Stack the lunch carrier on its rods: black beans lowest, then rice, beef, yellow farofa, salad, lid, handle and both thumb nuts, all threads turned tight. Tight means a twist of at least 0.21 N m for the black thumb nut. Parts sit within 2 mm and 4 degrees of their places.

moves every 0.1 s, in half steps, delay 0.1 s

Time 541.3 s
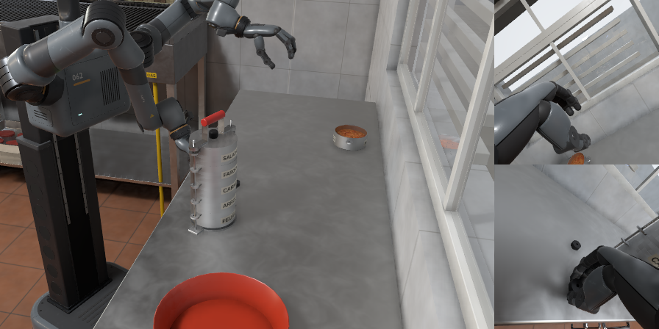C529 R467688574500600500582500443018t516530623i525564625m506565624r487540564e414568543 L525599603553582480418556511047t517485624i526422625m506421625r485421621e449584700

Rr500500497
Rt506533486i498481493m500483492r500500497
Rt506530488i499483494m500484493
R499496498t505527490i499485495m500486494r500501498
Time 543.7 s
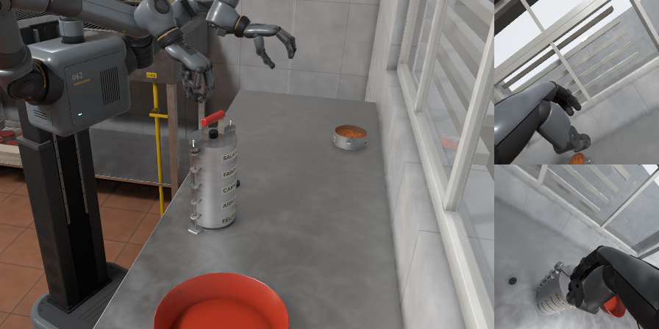C529 R468608538500600501590500457019t516528623i525563625m506564624r486543556e362545513 L525599603553582480418556511047t517485624i526422625m506421625r485421621e449584700

R504490398498492501500e479530461
R504508403500492500500e485528464
R502530424
R501550448497498499500
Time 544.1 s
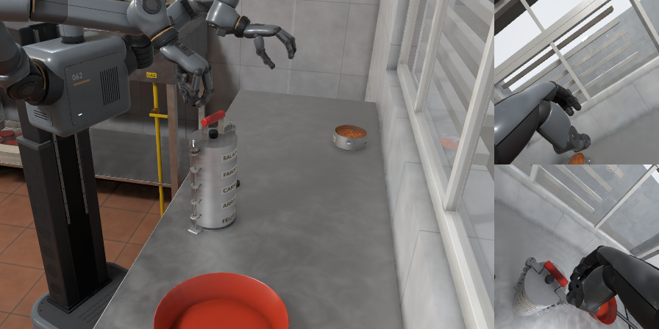C529 R469604516499600501593501463019t516528623i525563625m506564624r486543556e357551504 L525599603553582480418556511047t517485624i526422625m506421625r485421621e449584700

R500556476498498501500
R501550494500498500500
R501542502
R498532501
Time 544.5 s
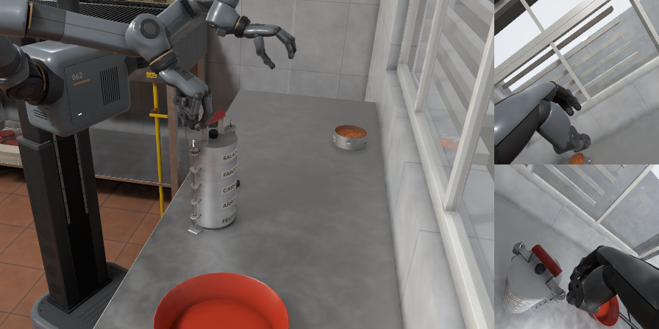C529 R469616509499600500594501465019t517528623i525563625m506564624r486543556e357555500 L525599603553582480418556511047t517485624i526422625m506421625r485421621e449584700

R498518501
hold
hold
hold
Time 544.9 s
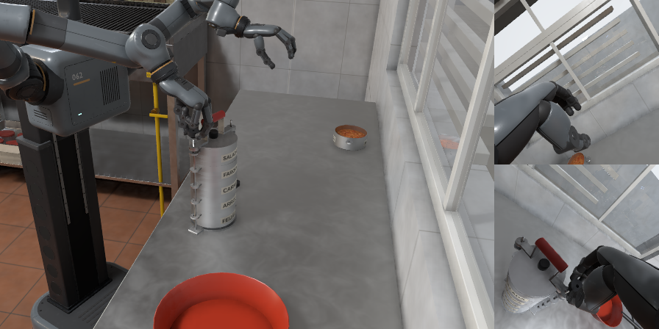C529 R469620509499600500594501465019t517528623i525563625m506564624r486543556e358556500 L525599603553582480418556511047t517485624i526422625m506421625r485421621e449584700

R501502502
R501504502500502500500e502494506
R501506502
R500506500
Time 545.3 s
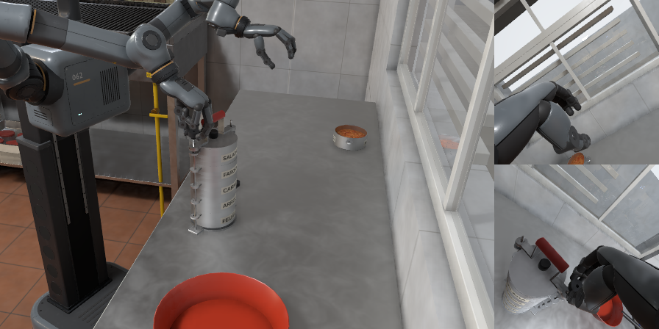C529 R469621509499600500593501464019t517528623i525563625m506564624r486543556e358555500 L525599603553582480418556512047t517485624i526422625m506421625r485421621e449584700

R498508501
R498508501500502500500
R499506498500520500500e509506496
R502506499500538500500
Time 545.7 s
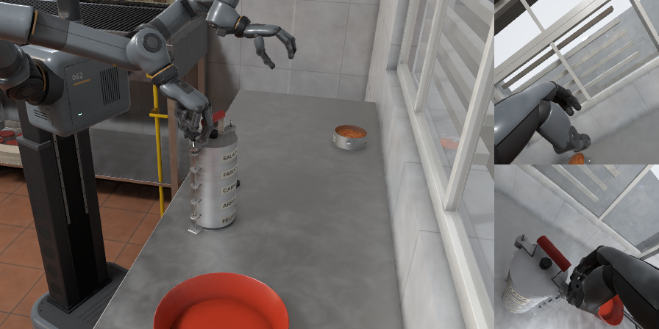C529 R469622510499600500592501461019t516528623i525563625m506564624r486543556e358555500 L525599603553582480418556511047t517485624i526422625m506421625r485421621e449584700

R503504501500546500500 L500500500
R501500502500542500500
R500502500500508500500
R498502501500470500500
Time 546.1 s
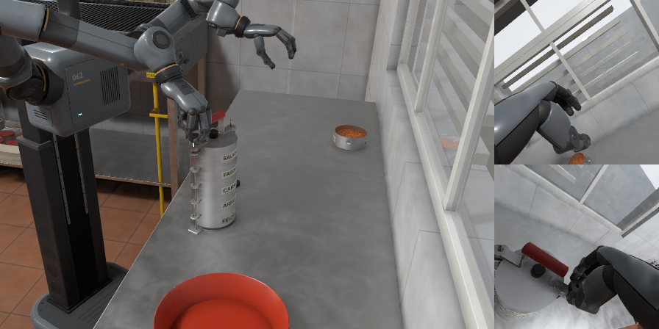C529 R469623509499600500577501436019t516528623i525563625m506564624r486543556e363554502 L525599603553582480418556511047t517485624i526422625m506421625r485421621e449584700

R497502499500454500500
R499504498499456498500
R500502500499472498500
R501500502500490500500
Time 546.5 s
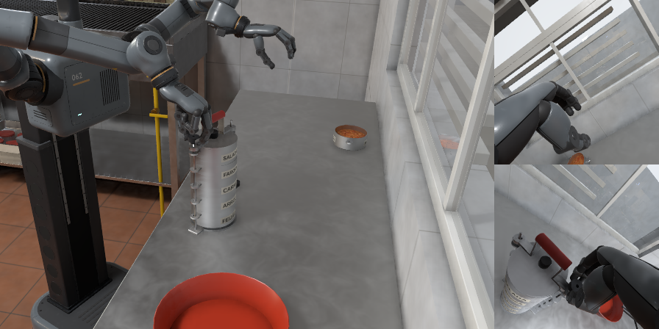C529 R469624509500600500593500462019t517528623i525563625m506564624r486543556e359558498 L525599603553582480418556512047t517485624i526422625m506421625r485421621e449584700

hold
hold
R500506500
R498512501501500502500
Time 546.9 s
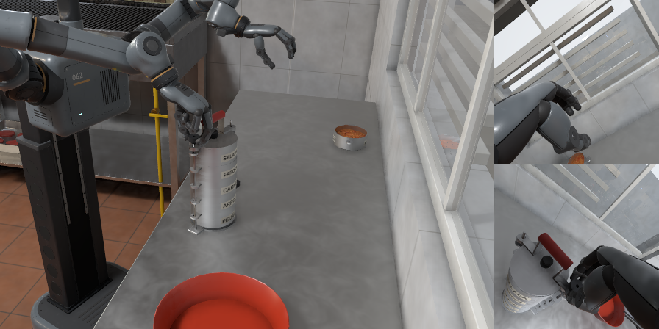C529 R469624509500600500593500464019t517528623i525563625m506564624r486543556e359559497 L525599603553582480418556511047t517485624i526422625m506421625r485421621e449584700

hold
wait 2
Lt500501500i500498500
Lt500507501i501492502m500495501r500506498
Lt500516500i502484501m500486501r502522488
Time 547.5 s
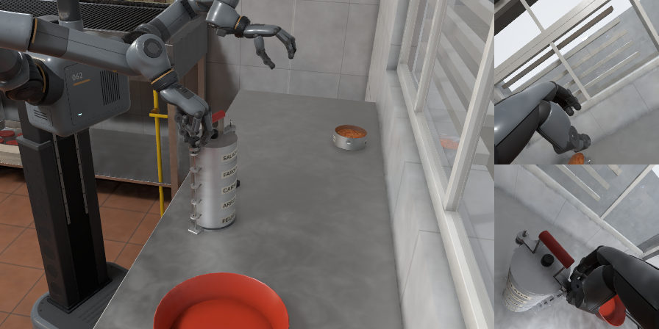C529 R469625509499600500593501464019t517528623i525563625m506564624r486543556e359559497 L525599603553582480418556511048t517486624i527420625m506421625r485422621e449584700

Lt500523499i502477499m500478501r502534469
Lt500520497i502484498m500478499r502528456
Li501490498r501515464
Li500496499
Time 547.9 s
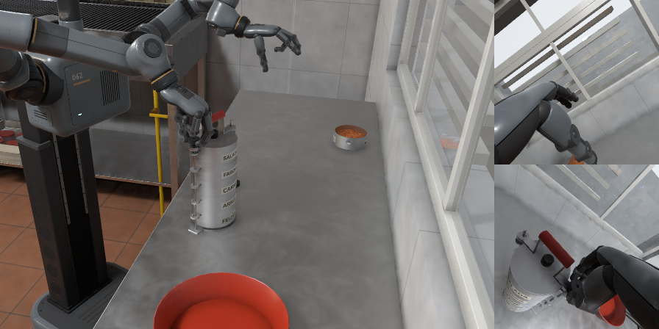C529 R469625509499600500593501464019t517528623i525563625m506564624r486543556e359559497 L525599603553582480418556511096t516511623i529397624m506397625r487458581e449584700

Lr500501493
Lr500500495
hold
hold
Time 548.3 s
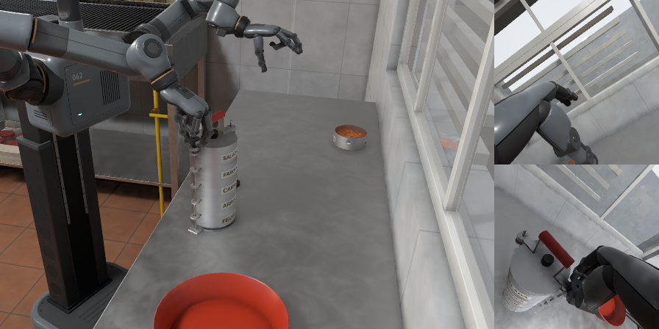C529 R469625509499600500593501464019t517528623i525563625m506564624r486543556e359559497 L525599603553582480418556511096t517512622i529394624m506393625r487460568e449584700

L493514493501502502500t500491502i500502501m500502500
L486530483502504506500t500485502i499507501m500508500
L479548473504508509500t500482502i499511501m500512500
L471564464507512510500t500486500i499512500m500512500
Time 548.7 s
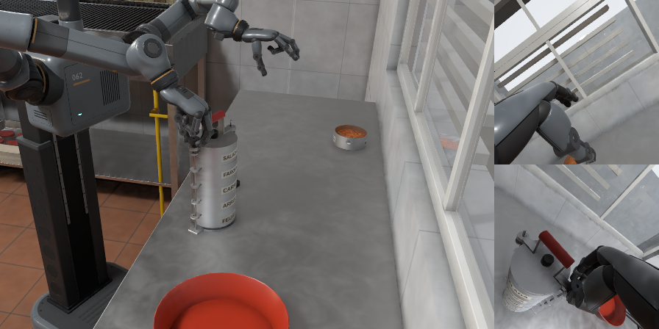C529 R469625509499600500593501464019t517528623i525563625m506564624r486543556e359559497 L523604600551584480417554514085t517501623i528400625m506399625r487460567e450584699

L462578455509516513500t500488500i499511500m500512500
L459588450510516518500t500495500i499512500m500512500
L457592447511516519500t500497500i499505500m500508500
L460592448510516518500t501488499i500503500m500502500r500499499
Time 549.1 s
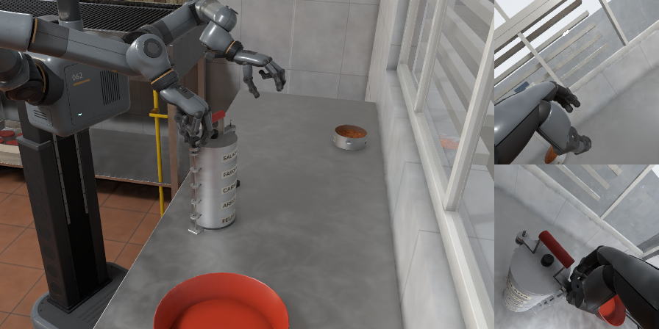C529 R469625509499600500593501464019t517528623i525563625m506564624r486543556e359559497 L515622590539590481414543527057t517489624i527415625m506415625r487460567e457587696

L460594448511518519500t500499500i500502500m500502500r500499500
L458592449512518521500t500497500i500504500m500504500e547532456
L460594448515516522500t501484497i499511499m500512498r500500498
L461596449516516520500t500501500i500501500m500501500r500501500
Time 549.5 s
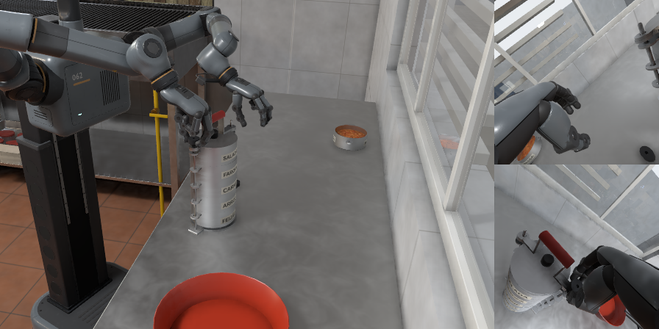C529 R469625509499600500593501464019t517528623i525563625m506564624r486543556e359559497 L506643578522596486413526542048t517483623i527419625m506419625r487459567e468595687

Rm500487494 L462596451517516522500t500507500i500499500m500499500r500500501
L464592454515514522500t499511501r500500501
L473584463511512517500
L482576476507508510500
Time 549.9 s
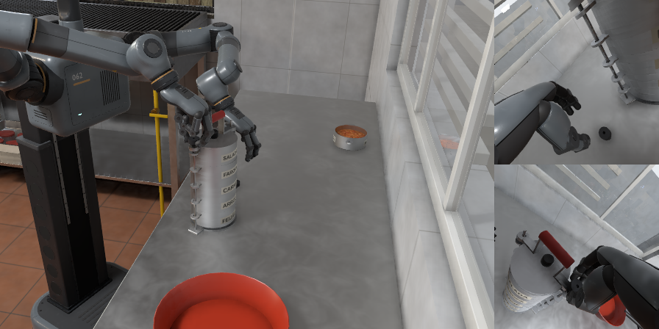C529 R469625509499600500593501464019t517528623i525563625m506564624r486543556e359559497 L497664568505600497416506554049t517485623i527420625m506420624r487460567e478605674

L490556490503504505500
L496536498
L500516500
hold
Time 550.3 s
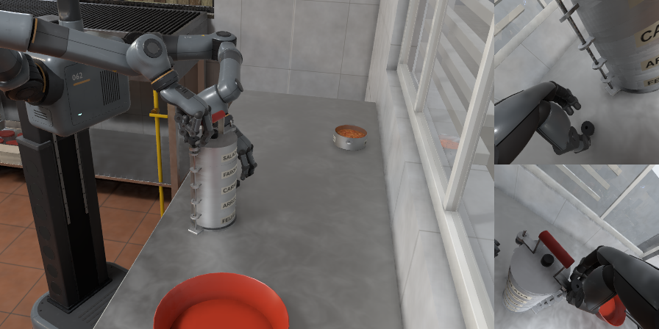C529 R469625509499600500593501464019t517528623i525563625m506564624r486543556e359559497 L495676565502600500417501556050t517486623i527420625m506420624r487460567e480612668

hold
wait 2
L498512501
L498524501
L499530503
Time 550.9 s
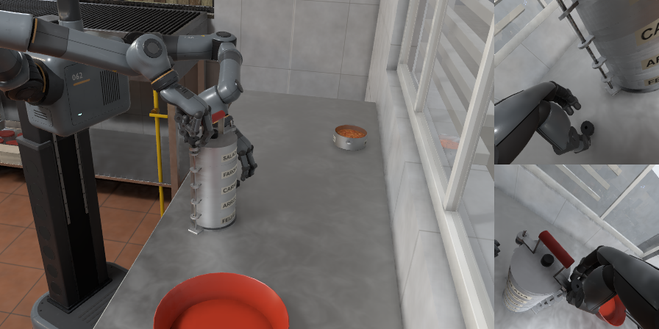C529 R469625509499600500593501464019t517528623i525563625m506564624r486543556e359559497 L496677565502600499417502556050t517486623i527420625m506420624r487460567e480612668

L499530503
L500526500
L500522500
L498512501
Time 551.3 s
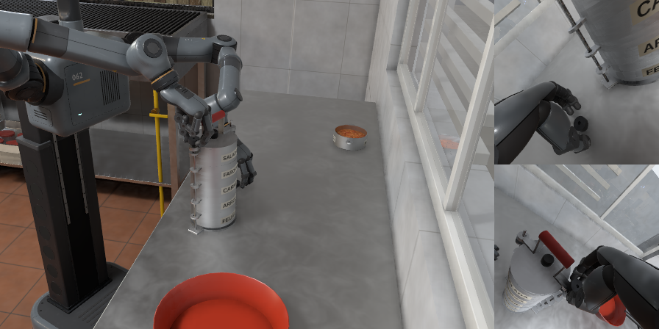C529 R469625509499600500593501464019t517528623i525563625m506564624r486543556e359559497 L496683565502600499417502556050t517486623i527420625m506420624r487460567e480615668

Rt505526491 L498504501
hold
hold
Lt500497500i500503500m500502500
Lt500491500i499508500m500508500
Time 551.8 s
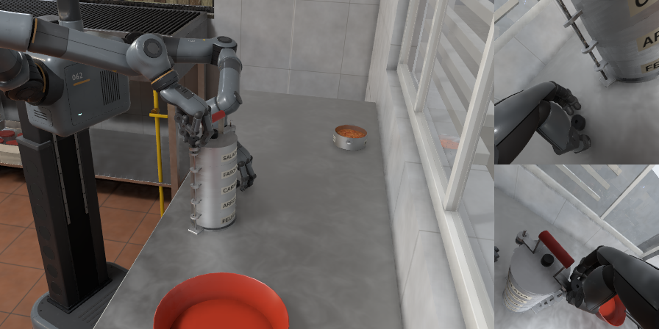C529 R469625509499600500593501464018t517528623i525563625m506564624r486543556e359559497 L496685565502600499417502556049t517486623i527420625m506420624r487460567e480616667

Lt500488500i499512500m500512500
Lt500489500i499512500m500512500
Lt500490500i499510500m500510500
Lt500497500m500505500
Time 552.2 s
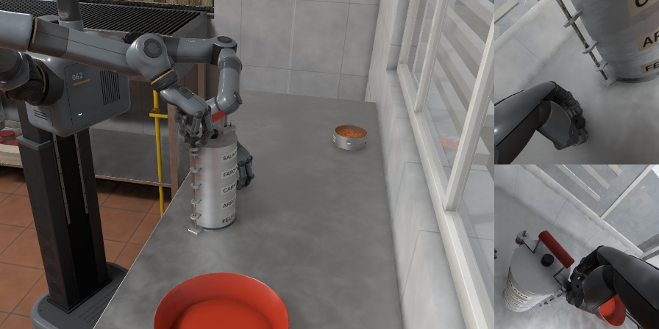C529 R469625509499600500593501464018t517528623i525563625m506564624r486543556e359559497 L496685565502600499417502556024t517474624i525433625m506433624r487460567e480616667

Lt501496499i500503499m500502499
Lt502480494i499509497m500508496r500500498
Lt504466486i499516494m500515493r500500497
Lt504463483i499518493m500517492r500500497
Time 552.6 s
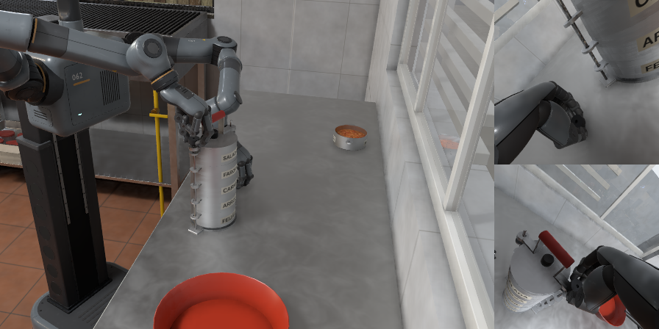C529 R469625509499600500593501464018t517528623i525563625m506564624r486543556e359559497 L496685565502600499417502556020t517472623i525436625m506435624r487460565e480616667

Lt504464483i498520492m500519491r500500497
Lt504465484r500500497
Lr500500497
Lt504468486i499517494m500518492r500500497
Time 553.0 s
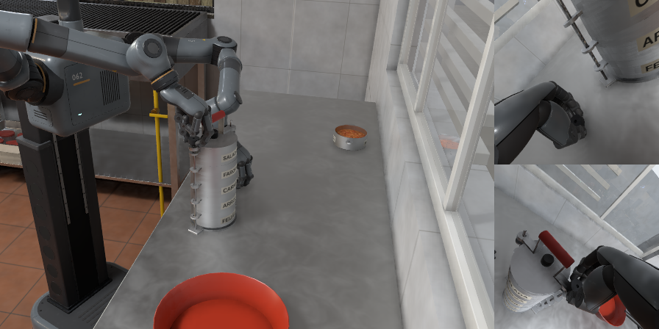C529 R469625509499600500593501464018t517528623i525563625m506564624r486543556e359559497 L496685565502600499417502556018t516470623i525437624m506435624r487460561e480616667

Lt503474490i499513496m500515494
L500496500t503479493i499511497m500512495r500499497
L500480500t503480494i499511497
L500462500t502481494i499510497m500512496
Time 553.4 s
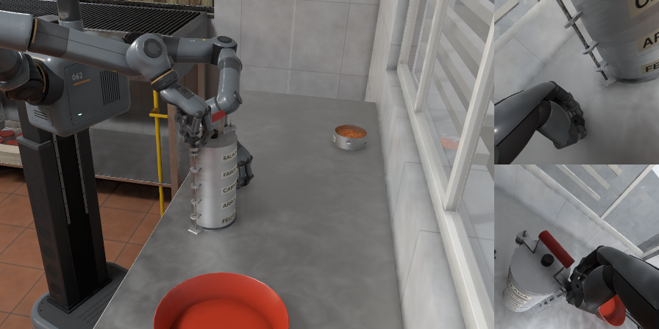C529 R469625509499600500593501464018t517528623i525563625m506564624r486543556e359559497 L496684565502600499417502556019t517471623i525436625m506435624r487459558e480616667

L500440500500502500500t502481494m500511496r500499499
L499422496t502481494i499509497
L499410491501504502500t502480494i499510497r500499499
L498404487501506502500t502478493i499511497m500512495
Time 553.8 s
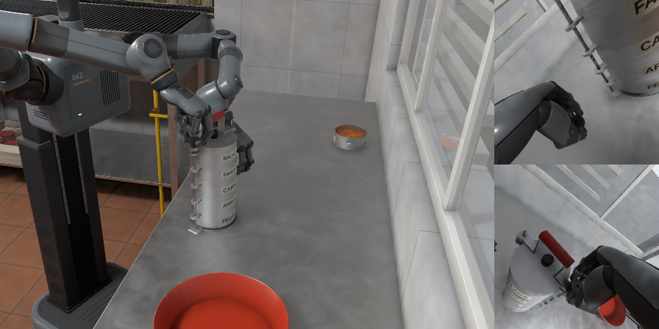C529 R469625509499600500593501464018t517528623i525563625m506564624r486543556e359559497 L495669565502600499418502557019t517472623i525437625m506435625r487458557e480610669

L499398484500506500500t502477492i499511496
Rt503526491 L498392482500508500500
L498388482500508500500
L498388482500508500500
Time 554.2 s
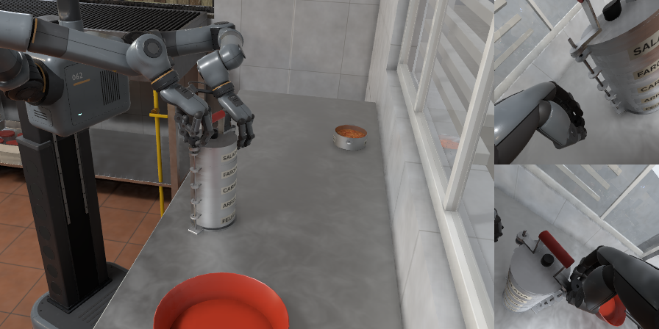C529 R469625509499600500593501464019t517528623i525563625m506564624r486543556e359559497 L494646561501600499421501562019t516471623i525437624m506435625r486457556e480603668

L497390481500508500500t503476492i499511497m500513495e501462477
L496392476500508500500i499512496m500514494e503462472
L495402460500510500500
L491422441500514500500m500513494
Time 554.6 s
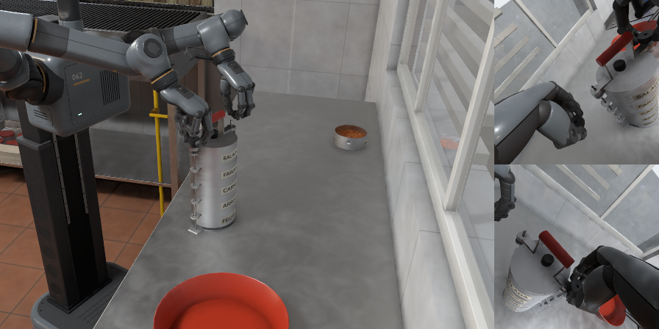C529 R469625510499600500593501464019t516528623i525563625m506564624r486543556e359559497 L493622557501600499426501567019t516471623i525437624m506435625r486457556e480595663

L488456426500514500500i499511497
L487490424500512500500
L492512445498508501500t504473490i499513496m500514494
L495518472497506499500t504471488i499514494m500516493
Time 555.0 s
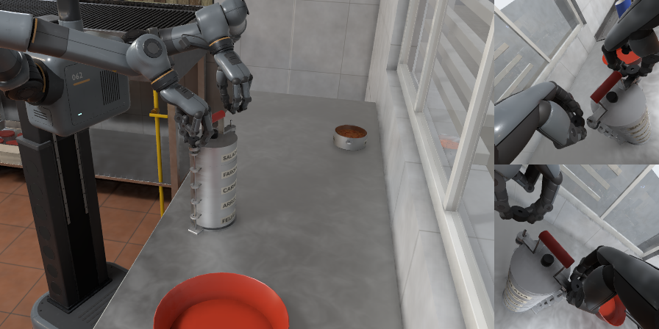C529 R469625509499600500593501464019t516528623i525563625m506564624r486543556e359559497 L490614541500600500433500574019t516471623i525437625m506435624r486457556e482592647

L499512491t504472490i499513495m500515494
Lt503478493i499510497m500512495
Lt503477492i499511497m500513495
L501500502t503478493i499510497m500512495
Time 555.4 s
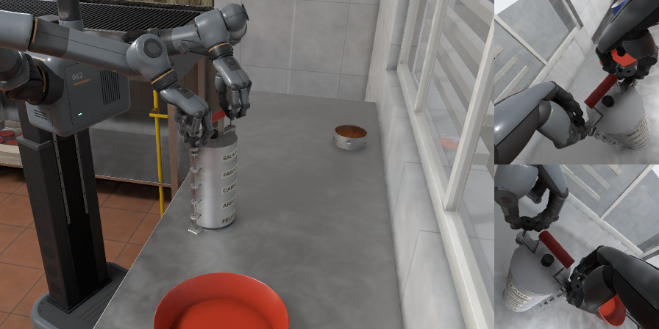C529 R469625509499600500593501464019t516528623i525563625m506564624r486543556e359559497 L489616539501600499434501575019t517471623i525437624m506435624r486457556e483593644

Lt503479493
hold
hold
L499500503
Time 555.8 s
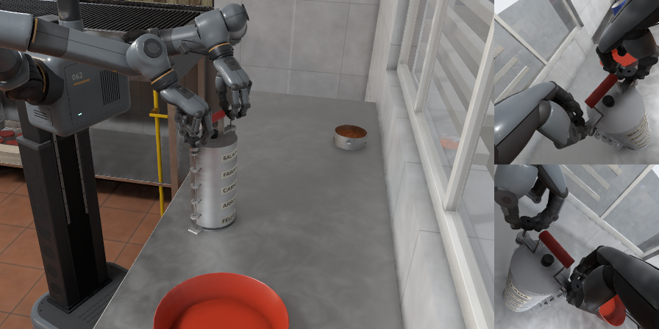C529 R469625509499600500593501464019t516528623i525563625m506564624r486543556e359559497 L490616539501600499434501575019t517471623i525437625m506435624r486457556e483593644

hold
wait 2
L500502500
L499502498503500501500
L499504498
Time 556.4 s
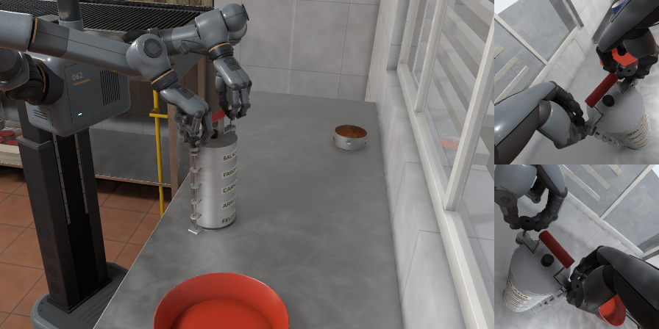C529 R469625509499600500593501464019t516528623i525563625m506564624r486543556e359559497 L490617539501600499434501575019t517471623i525437625m506435624r486457556e483593644

L500506500
L501508502
L501508502500496500500
L500506500500480500500t501479493
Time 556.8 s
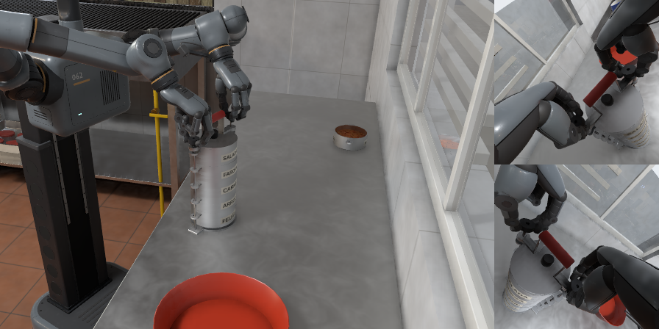C529 R469625509499600500593501464019t516528623i525563625m506564624r486543556e359559497 L490618539500600500434500575019t517471623i525437625m506435624r486457556e483594644

L499506498500462500500
L500504500499452498500
L500502500499458498500t502478492i499511496
L500500500500494500500t503475491i499513496m500514494
